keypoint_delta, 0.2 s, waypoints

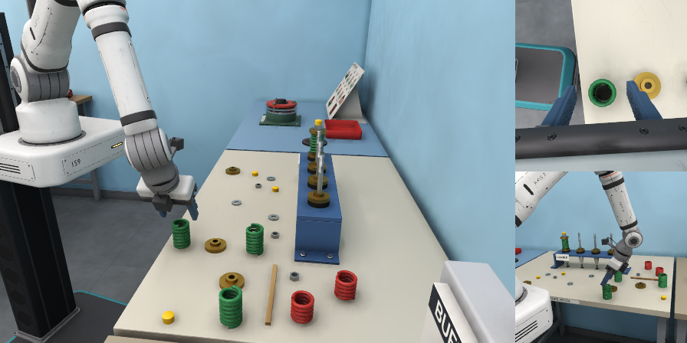R -178 416 761, 9 86 50, 99 0 -17, 64. Base. Camera 507, 0 38 92, 100 -1 0

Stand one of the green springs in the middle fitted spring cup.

R500502500500500500500500500 B500500500
